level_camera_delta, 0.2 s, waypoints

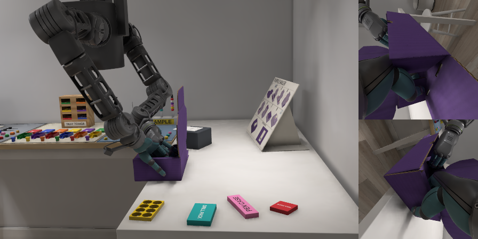R -71 390 1281, 59 80 -13, 14 6 99, 14, tips 16 33 124, 21 62 125, 4 62 125, -12 59 122. L -38 401 1488, 77 63 0, 4 -5 100, 0, tips 15 -35 122, 21 -47 125, 5 -45 123, -11 -43 119. Base. Camera 422, -1 17 99, 100 5 0

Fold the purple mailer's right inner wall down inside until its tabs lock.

R507499499493501484499t499501500i500499499m500499500 L498512503501500499500t503473488i498519490m500505497r500500500 B500500500
